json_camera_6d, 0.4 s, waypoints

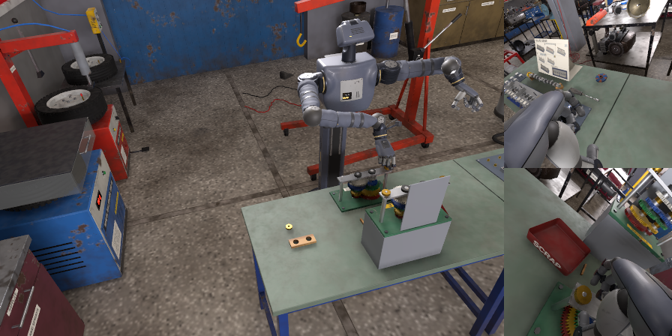R 644 -10 1696, 9 80 60, 21 57 -79, 28, tips 16 17 107, 16 76 108, 7 44 74, -10 40 66, -21 39 59. L 999 -263 1660, -7 94 33, -90 -20 39, 30, tips 16 -16 107, 16 -78 108, 6 -43 74, -10 -40 66, -22 -39 59. Base. Camera 1230, -9 -80 -60
{"right": {"position": [0.644, -0.010, 1.696], "rotation": [0.973, -0.197, 0.119, 0.213, 0.572, -0.792], "gripper": 0.028, "thumb": [0.016, 0.017, 0.107], "index": [0.016, 0.076, 0.108], "middle": [0.007, 0.044, 0.074], "ring": [-0.010, 0.040, 0.066], "little": [-0.021, 0.039, 0.059]}, "left": {"position": [0.999, -0.263, 1.660], "rotation": [-0.438, 0.266, -0.859, -0.896, -0.202, 0.395], "gripper": 0.030, "thumb": [0.016, -0.016, 0.107], "index": [0.016, -0.078, 0.108], "middle": [0.006, -0.043, 0.074], "ring": [-0.010, -0.040, 0.066], "little": [-0.022, -0.039, 0.059]}, "base": [0.000, 0.000, 0.000]}

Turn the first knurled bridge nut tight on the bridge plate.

{"right": {"position": [0.647, -0.007, 1.691], "rotation": [0.947, -0.253, 0.198, 0.308, 0.548, -0.777], "gripper": 0.024, "thumb": [0.016, 0.020, 0.107], "index": [0.016, 0.074, 0.108], "middle": [0.006, 0.044, 0.074], "ring": [-0.011, 0.040, 0.066], "little": [-0.021, 0.039, 0.060]}, "left": {"position": [0.999, -0.263, 1.659], "rotation": [-0.438, 0.266, -0.859, -0.896, -0.202, 0.395], "gripper": 0.030, "thumb": [0.016, -0.015, 0.107], "index": [0.016, -0.079, 0.108], "middle": [0.006, -0.043, 0.074], "ring": [-0.010, -0.040, 0.066], "little": [-0.022, -0.039, 0.059]}, "base": [0.000, 0.000, 0.000]}
